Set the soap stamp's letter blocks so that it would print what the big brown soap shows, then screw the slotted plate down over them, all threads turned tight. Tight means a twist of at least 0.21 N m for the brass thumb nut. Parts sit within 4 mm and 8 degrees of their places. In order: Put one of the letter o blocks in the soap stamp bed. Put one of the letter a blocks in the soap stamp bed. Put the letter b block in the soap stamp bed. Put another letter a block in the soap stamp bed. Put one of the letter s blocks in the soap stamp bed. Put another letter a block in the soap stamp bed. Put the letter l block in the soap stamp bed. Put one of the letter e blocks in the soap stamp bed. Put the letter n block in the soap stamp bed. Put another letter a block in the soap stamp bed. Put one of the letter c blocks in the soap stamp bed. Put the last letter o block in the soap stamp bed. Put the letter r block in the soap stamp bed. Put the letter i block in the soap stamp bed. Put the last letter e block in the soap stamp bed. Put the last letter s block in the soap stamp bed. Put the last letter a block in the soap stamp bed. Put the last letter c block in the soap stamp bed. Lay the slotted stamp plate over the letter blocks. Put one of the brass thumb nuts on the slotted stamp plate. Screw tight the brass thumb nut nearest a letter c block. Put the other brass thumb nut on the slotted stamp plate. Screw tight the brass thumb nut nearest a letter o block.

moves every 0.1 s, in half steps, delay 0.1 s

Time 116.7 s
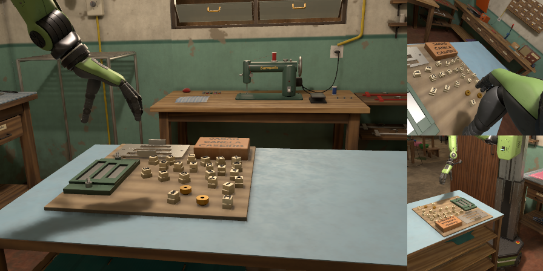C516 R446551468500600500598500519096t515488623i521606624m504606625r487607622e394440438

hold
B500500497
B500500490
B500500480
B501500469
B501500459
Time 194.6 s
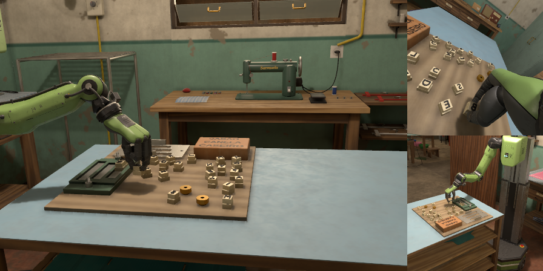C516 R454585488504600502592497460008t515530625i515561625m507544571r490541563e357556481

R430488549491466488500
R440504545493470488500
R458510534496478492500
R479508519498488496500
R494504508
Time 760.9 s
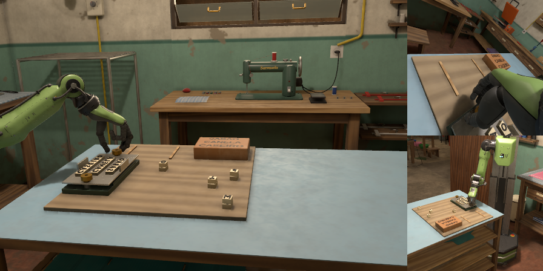C516 R430589528502600497593500537029t518527624i523569625m507571626r490540566e352569479

R510502451488500497500t498498500
R518502451486502497500t499499500m499492498
R531502471490502498500m499492498
R540502496i499492499m500498499
R532500508
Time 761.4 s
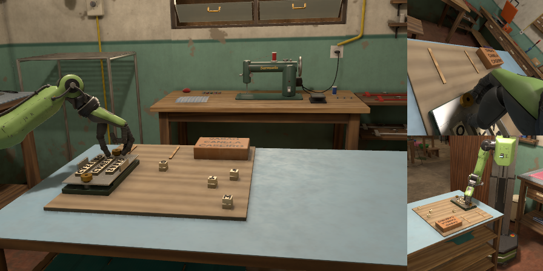C516 R436589520504599489593500536028t515525624i523569625m506567625r490540566e358567474

Ri500499500m500502500
R502498502i500501500m500501501
hold
R500500502
R499500520504500502500
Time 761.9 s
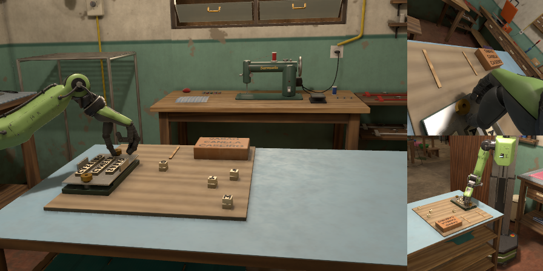C516 R438589521504599489593500536029t515525624i524569625m506569625r490540566e359567475

R496500538508500504500
R486498549512500503500
R478498547514500503500t508505500
R467498528510500502500t512510500
R460500500504500502500t508511499
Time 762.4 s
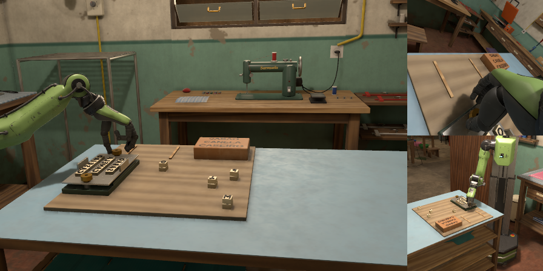C516 R433589530501600498593500537030t515523624i524569625m506569625r490540566e355569482

R471500471498500500500t501503500
R494500456492500496500t498499500
R510502449488500497500
R518502451486502497500m499492497
R531502471490502498500m499492498
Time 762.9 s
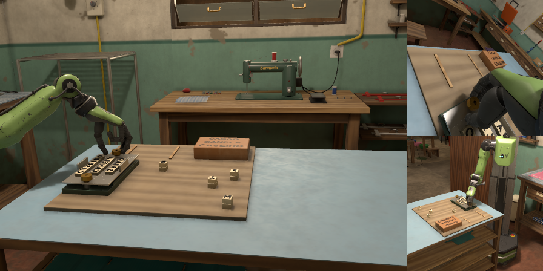C516 R432589521504599491593500536033t515525624i525575626m506570625r490540566e354568473

R540500498i498492499m500498499
R531500527502500502500
R510500546508500504500i500499500m500501500
R488500551512500503500
R478498547514500503500i501501500
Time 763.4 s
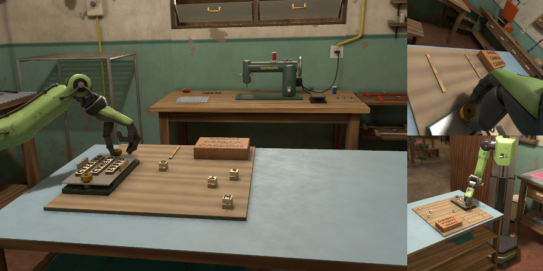C516 R436589526502600494593501536037t506516624i523568625m506568625r490540566e358568480

R467496526510500502500t512511500m500501501
R460498498t508511499
R471502471498500498500t501503500
R494500456492500496500t498499500
R512502451486500497500
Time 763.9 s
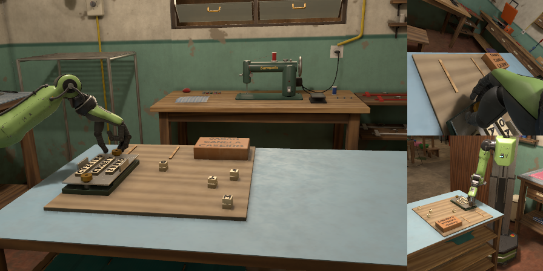C516 R430589525503600496593499537031t516526624i524569625m507576627r490540566e352569477

R520502453486502497500m499491497
R531502471490502498500i498496500m500492498
R540502498i498493499m500498499
R529500527502500502500m500501500
R508500544508500504500i500499500
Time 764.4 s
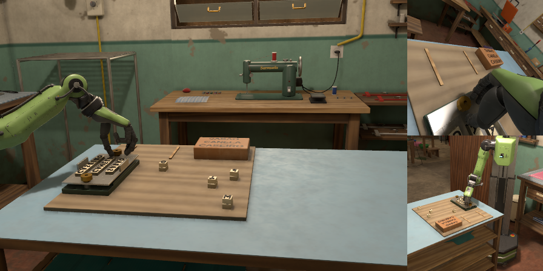C516 R438589522504599490593500536028t515525624i524568625m506568625r490540566e359567476

R488498549512500503500i500501500
R478496547514500503500t508504500
R467498528510500502500t512510500
R460500500t508511499
R473500471498502500500t501503500
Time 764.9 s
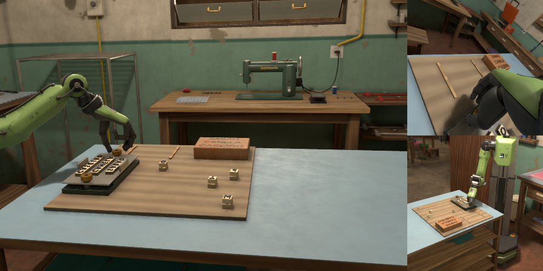C516 R431589530501600498593500537028t517526624i524569625m506569625r490540566e353569481

R494500454492502496500t498499500
R510502451488500497500m500498500
R518502453486500497500m499492499
R531502473490500498500i499495500m499492499
R540502498i498492499m500498499
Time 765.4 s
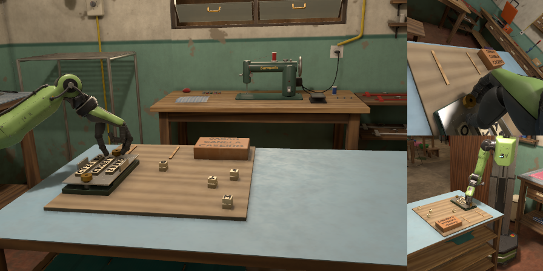C516 R435589520504599489593500536029t515525624i524570626m506567625r490540566e356568473

R529500527504500502500
R508498544508500504500i500499500m500502500
R490498549512500503500i501501500
R480498547514500503500t508505500
R467498528510500502500t511511500i500501500
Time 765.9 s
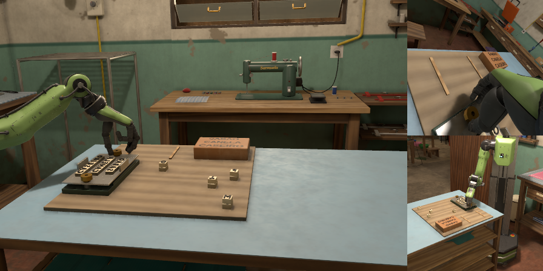C516 R435589529501600496593500536037t511517625i524568625m506569625r490540566e357568482

R460500500t508511499
R471500471498502500500t501503500
R492498454492502496500t499499500
R510500451488500497500t498498500
R520504451486500497500t498498500m499491498
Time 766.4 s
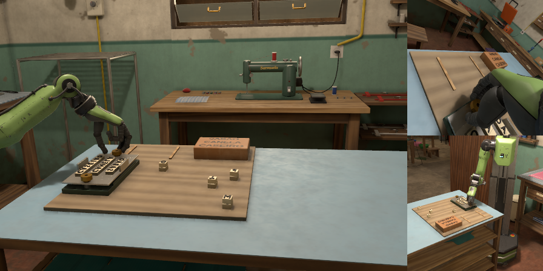C516 R431589524503600494593499537034t516526624i525572626m507576627r490540566e353568475

R533504468490500498500m499490498
R542502492494502498500i498493499m500497499
R532498506i499495499
R514498507500500500500i500499500m500502500
R502500504
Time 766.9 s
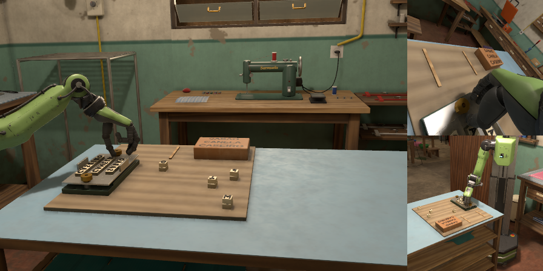C516 R438589521504599488593500536028t515525624i523568625m506568625r490540566e359567475

Rm500501501
R500500502i500501500
R497500518504500502500
R494500538508500504500
R486498549512500503500
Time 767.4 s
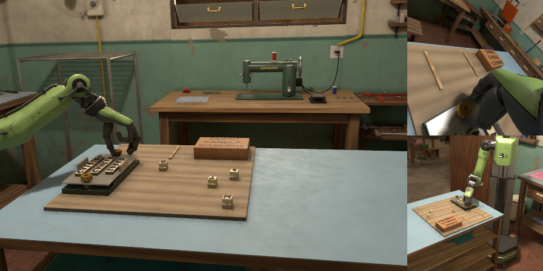C516 R438589524503600491593501536033t508521624i524569625m506569626r490540566e359568478

R478498547514500503500t508504500
R467496528510502504500t515509500
R460498500t512512499
R473500471496500498500t502503500
R494500454492500496500t498499500
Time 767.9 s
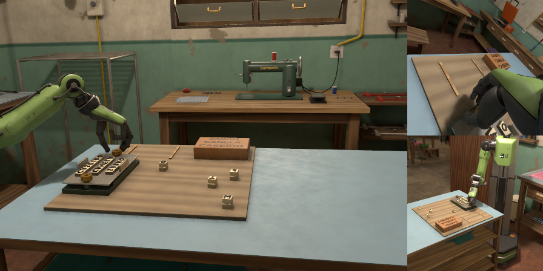C516 R430589528501600497593500536028t518527624i524569625m507571626r490540566e352569479

R510502451488500497500
R518504451486502497500m499492497
R531502471m499491497
R542500496496500498500i498492499m500497499
R531498527502500500500m500500501
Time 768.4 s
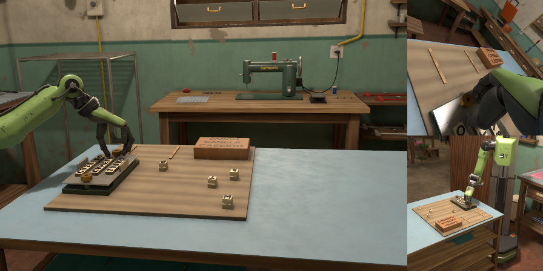C516 R436589520504599489593500536029t516525624i524569625m506567624r490540566e358567474

R508500546508500504500i500499500
R488500551512500505500
R478498547514500503500m500501500
R467496528510500502500t514509501
R460498500t511512500
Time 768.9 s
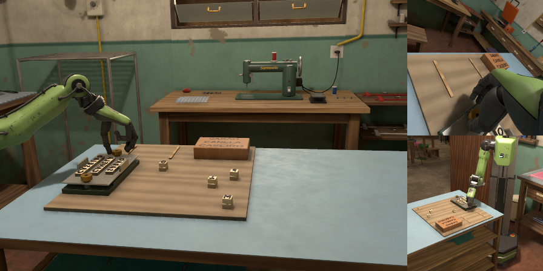C516 R433589530501600498593500537031t514522624i524568625m506569625r490540566e355569482

R473500471498502500500t502503500
R494500454492502496500t498500500
R510502451488500497500t497498500
R516504453486500497500m498492498
R515502483494502500500m499491498
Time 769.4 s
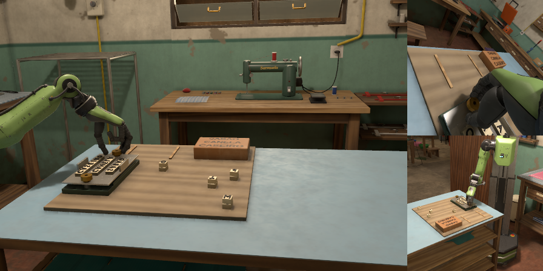C516 R432589522504600491593500537033t515525624i525575626m506571626r490540566e354568474

R511502519504502504500i498493499m500497499
R505500530i498493499m501500500
R503498516502500500500i499495499m500501500
R500498506i500499500
R500500500i501502500
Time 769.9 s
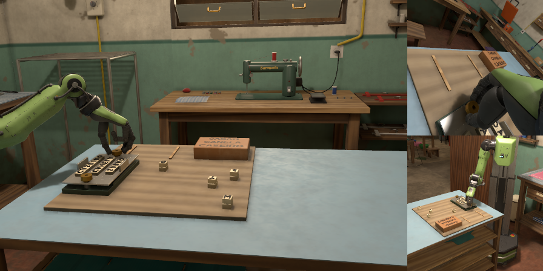C516 R434589525502600494593500536028t515525624i523567625m506568625r490540566e356568477

R500500500500498500500t500498500i501504500m500503500
R498502502492488496500
R496502504486474493500
R496502504482468491500
R496502504484468491500
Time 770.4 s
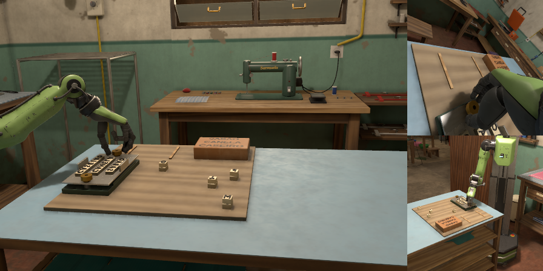C516 R433589525508599486587500550033t515523624i524570625m506571625r490540566e355569478

R496502502490478492500
hold
hold
hold
R500500502500500502500t500506500i500497500m500496500
hold
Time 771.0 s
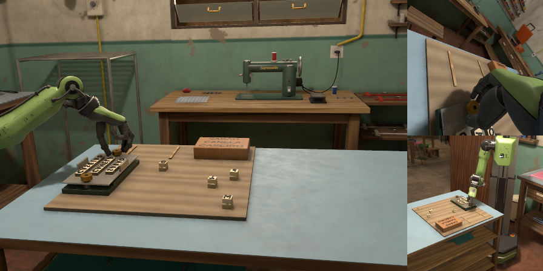C516 R433590525513597482581500558033t515523624i524570625m506571625r490540566e353569479

Rt500506500i500497500m500496500
Rt500500499i500497501m500496501
Rt500499499i500497500m500496500
Rt500499500i500495500m500495500
Ri500494500m500500499
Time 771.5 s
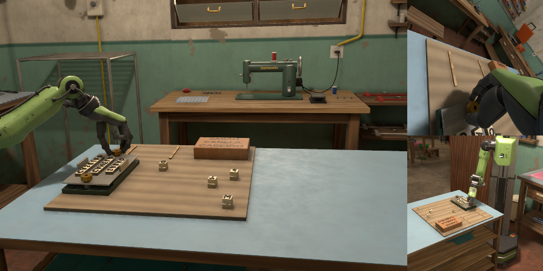C516 R433590525513598482581500558025t515526624i524565625m506565626r490540566e354569479

hold
Ri500495500
Rt501509498i499496499m500495499
Rt502519494i498491496m500490497r500500498
Rt502521494i498490496m500490497r500500497
R500500500500502500500t502526491i498487495m499488495
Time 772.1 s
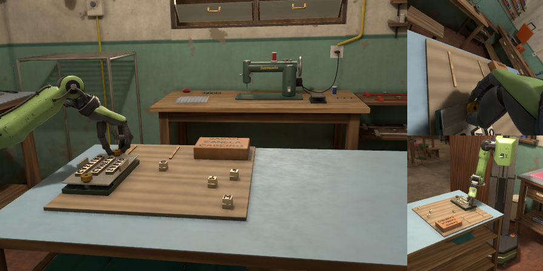C516 R433590525513598482581500558020t516528624i524561625m506564625r490540565e354569479

R502498498506514506500t502529489i497485494m499486494r500500497
R504498498514528509500r500500497
R504498498518534509500t503531488i497484494m499484493
R504498496520534509500t505535485i497483493m499482492r500501497
R504498494520536509500t507539482i496482493m499480491
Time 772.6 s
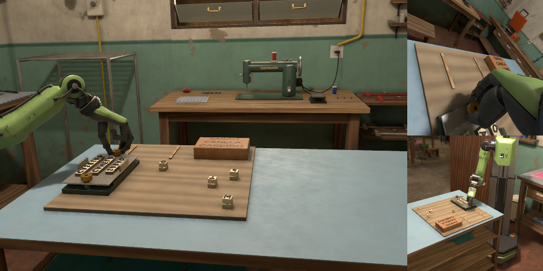C516 R433590526504599491591500542018t512528624i524558625m506564625r490540560e355568478

R504500494520536507500t509541480i496482492m499479490r500501497
R502500492522536505500r500501498
R502500490524538505500t511541480r500501498
R502500490526538505500
R502500490524534503500
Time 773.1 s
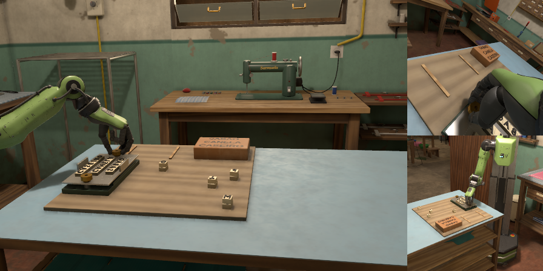C516 R434589526499599511599500511017t510529624i524557625m504564625r490542556e354568475

R500500492516522501500t513540480m501477489r500501499
hold
R502500496
R502500498
hold
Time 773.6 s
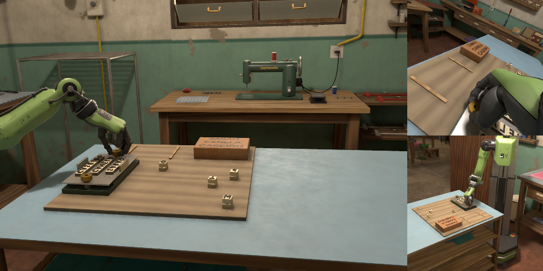C516 R433590525500598520600500499016t510530623i525558625m502564625r490543555e353568473

Rt514539481i495481491
R500500498500500500500
hold
Ri491481491
hold
Rt511534485m503481491
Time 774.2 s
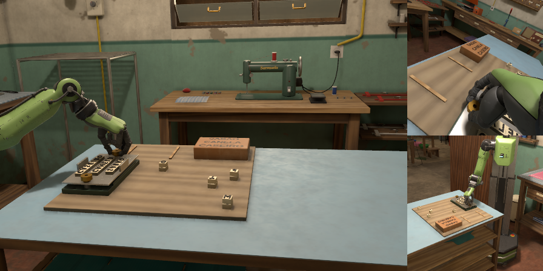C516 R433590525500598520600500499015t512531623i528557625m502563624r490543555e353568473

Rt505515496i497492497m502492497
Rt500499500i501500500m499500500
R500500504t500498500i501501500m498501500
Rt500498499i501502499m499502499
Rt501497499i501503499m499503499
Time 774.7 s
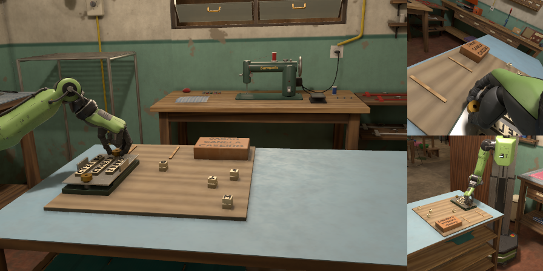C516 R433590525500598520600500499020t512528624i529559625m503565625r490543555e353568473

Rt502494500i500512500m500508500r500498504
Rt503494501i498511501m502509501r500499505
R500500500t502497501m503504501r500499505
Rt501500501i496502500m503498500r500499506
Ri496501500m502497500r500499505
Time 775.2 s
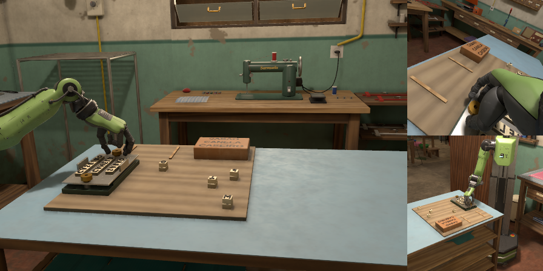C516 R434590525500598521600500499036t514521624i527570625m505573625r490541561e353568473

Ri497500500r500499504
hold
Rr500500501
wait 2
R500498502488486499500
R500498504474466497500
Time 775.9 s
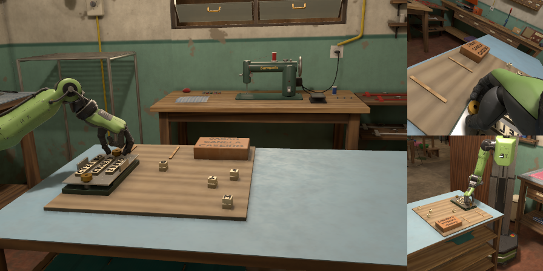C516 R433590525500598520600500500034t514522624i524571625m506571625r490540566e354568473

R498498506466452496500
R496500506466448494500
R496500506467448490500
R494500504469450487500
R496500504480466491500
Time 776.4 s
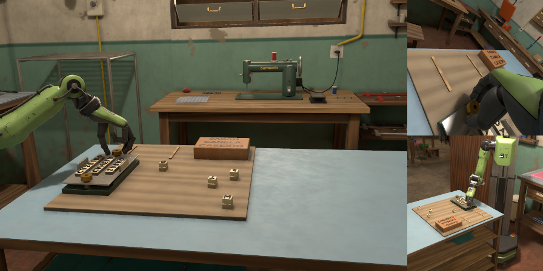C516 R433590525505599490591500542034t514522624i524571625m506571625r490540566e355569478

R498500502492486496500
hold
hold
Rt501503500i500498500m500498500
R500500502500500498500t501505500i500495500m500495500
Rt500505500
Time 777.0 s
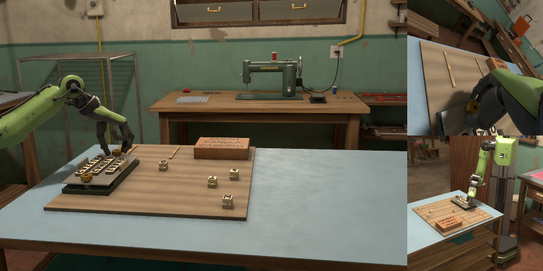C516 R433589525509598485585500552031t515524624i524570625m506570625r490540566e354569479

R500500502500500500500t500505500i500495500m500495500
Rt500499500i500495500m500495500
R500500500t500499500i500495500m500500499
Ri500495500m500501500
Rt501510498i499497499m500495499
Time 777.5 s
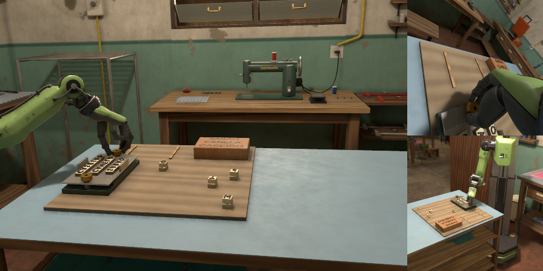C516 R433589525509598485585500552024t515525625i524562626m506566625r490540566e354569479

Rt502526492i498490496m499487496r500500498
Rt503533487i497486494m499484493r500500497
Rt503530488i498485494r500500497
R500500500t502531487i497484494m500483493r500500497
R500500500502502500500r500500497
R502500498508514504500t502529489i497485495m500484494r500500497
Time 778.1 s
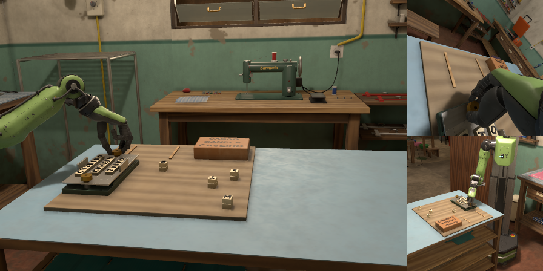C516 R433589525509599485586500552019t516530624i523562625m506564625r490540561e354569479

R504500496514526507500t502533486i498483494m499482492r500500497
R504500496518534509500t502532487i498484494m499483492r500501497
R504500496520534509500t503533486m499482492
R504500494520534507500t506537483i496483493m499480490r500501498
R502500492522536505500t508540480i496482492m498478489r500501498
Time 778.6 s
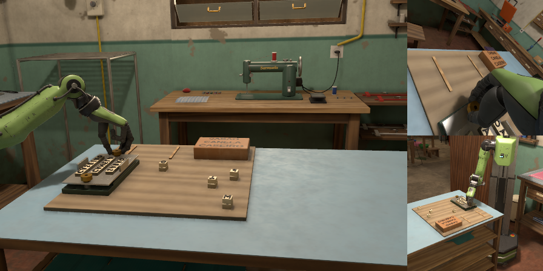C516 R433589525501600499596500529018t512530624i525560625m508565625r490541557e355568477

R502500492524536505500
R502500492522534503500t510540480m495477489r500501499
R502500494514522501500t512539480
hold
R502498498502502500500
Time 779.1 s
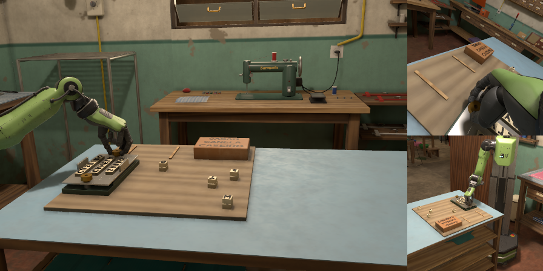C516 R433590525499599516600500505014t510532623i526559625m499562624r490543555e354568473

Rt513537481i494481491
R504498498
hold
R500500500500500500500t514537481i494480490
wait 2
Ri494478489m506479489
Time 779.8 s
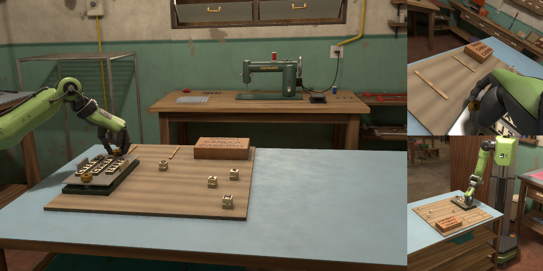C516 R433590525499599516600500505014t511532623i526560625m499562624r490543555e353568474

R500500500500500500500
hold
Rt511537481i493476488m500479490
hold
hold
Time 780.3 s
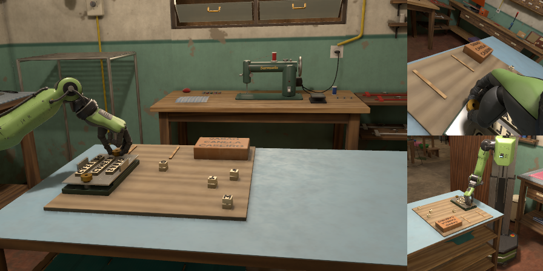C516 R433590524499599515600500505016t514532623i526562625m504564625r490543555e354568473

Rm502478489
hold
Rt512536483i495476489
Rt506518494i498488496m503488495
Rt500499500i499501500m501500500
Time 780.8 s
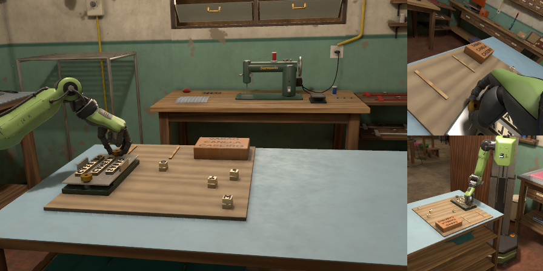C516 R433590524499599515600500506014t513532623i529558624m501563624r490543555e353568474

Rt499498500i496505501m500502500
Rt500498500i498505500m500503500
Rt501497500i499505500m500503500
Rt502492500i499507500m501507500r500499503
Ri499506500m503508500r500498506
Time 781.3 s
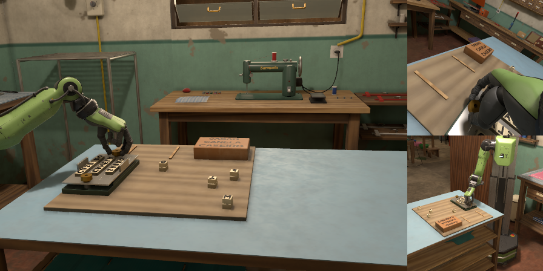C516 R433590525499599516600500505024t512528623i525566625m501568625r490543556e354568474

Rt502496500m503504500r500497507
Rt501499501i499501500m503499500r500499506
Rm502497500r500500504
Rr500500503
Rt501501500m501499500r500500502
